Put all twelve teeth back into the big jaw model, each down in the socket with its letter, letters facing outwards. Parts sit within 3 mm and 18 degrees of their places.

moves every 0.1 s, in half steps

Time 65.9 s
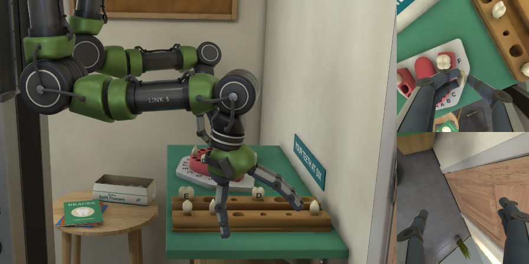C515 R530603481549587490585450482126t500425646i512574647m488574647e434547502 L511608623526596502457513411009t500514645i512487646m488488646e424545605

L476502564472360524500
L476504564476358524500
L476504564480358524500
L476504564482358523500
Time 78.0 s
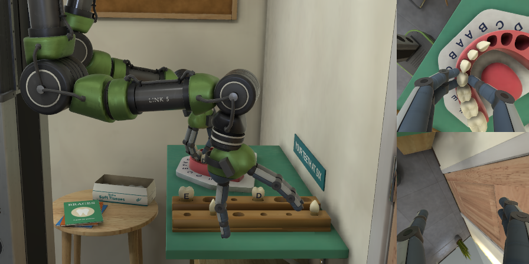C515 R530603481549587490585450482126t500425646i512574647m488574647e434547502 L502627650495600507581500559014t500516645i512486646m488486646e417543600

hold
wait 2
Lt500495498i500504498m500504499
Lt500498500i500501500m500501500
L498496500t500501500i500499500m500499500
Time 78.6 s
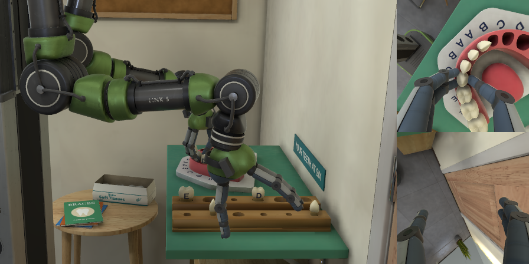C515 R530603481549587490585450482126t500425646i512574647m488574647e434547502 L502628650495600507581500559014t500517645i512485646m488486646e417543600

L498494500t500502500i500498500m500498500
L498486500t500503500i500497500m500497500
L500476502t500504500i500496500m500496500
L506458501t500503500i500495500m500496500
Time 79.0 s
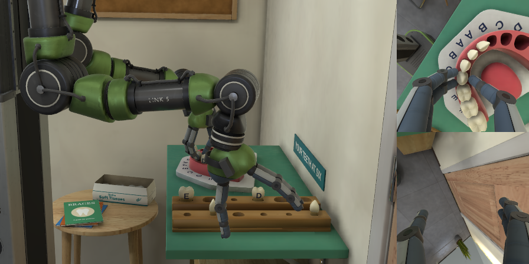C515 R530603481549587490585450482126t500425646i512574647m488574647e434547502 L502626650495600507581500559020t500520645i512483646m488483647e417543600

L512446495500502500500t500500501i500498500m500498500
L525446466498510500500t500499500
L534456429498520500500
L538472385496528500500
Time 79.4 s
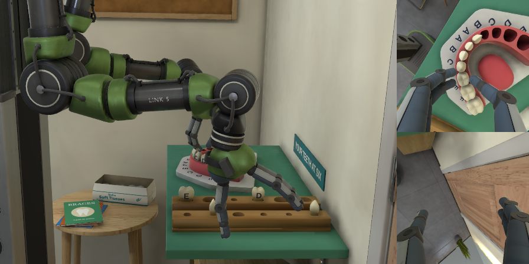C515 R530603481549587490585450482126t500425646i512574647m488574647e434547502 L506618645495600506583500556023t500520645i512480646m488481647e415543602

L535486348496536500500
L525494325494540499500
L514498313494542499500t500501500
L504498312494542499500
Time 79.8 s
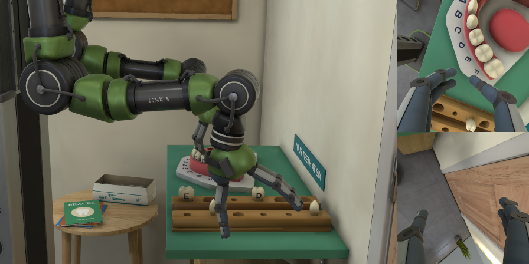C515 R530603481549587490585450482126t500425646i512574647m488574647e434547502 L511616620496600506593501537023t500520645i512480646m488481647e412542613

L500500311494542499500
L496500315494542499500
L495500319494542499500
L497504325494542499500
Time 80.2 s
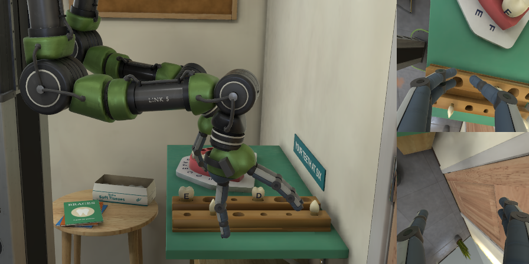C515 R530602481549587490585450482126t500425646i512574647m488574647e434547502 L511616591498600505599501515023t500521645i512480646m488481647e419544624

L498508331492540499500
L499516347494538499500
L501522368494532499500
L502520404496524498500
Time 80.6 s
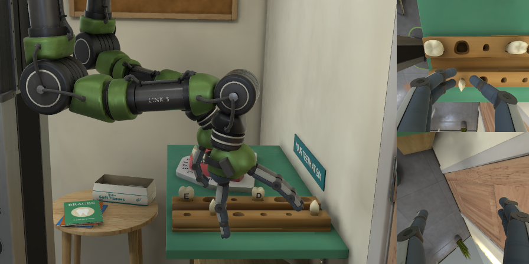C515 R530603481549587490585450482126t500425646i512574647m488574647e434547502 L511618566499600503600501494023t500521645i512480646m488481647e431546622

L501516438496516500500
L501510468
L499506486498504500500
L498502496
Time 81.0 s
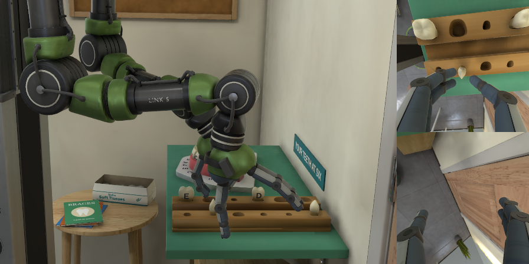C515 R530603481549587490585450482126t500425646i512574647m488574647e434547502 L512621557500600501599501487023t500521645i512480646m488481647e435547619

hold
hold
L498510502
L498522502
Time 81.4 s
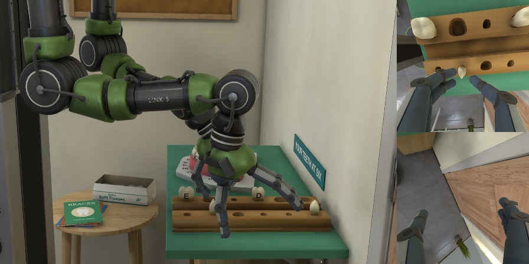C515 R530603481549587490585450482126t500425646i512574647m488574647e434547502 L512622557500600501599500487023t500521645i512480646m488481647e435547619

L498536502
L498544502t500497500i500504500m500504500
L498540502t500496500m500505500
L498530500t500496500i500505500m500505500
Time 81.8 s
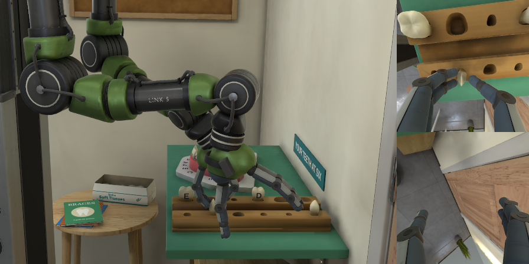C515 R530603481549587490585450482126t500425646i512574647m488574647e434547502 L512628557500600501599500487018t500518645i512483646m488484647e436547618

L498518500t500496500i500505500m500505500
Lt500496500i500505500m500505500
Lt500496500i500505500m500501500
Lt500501500i500501500m500501500
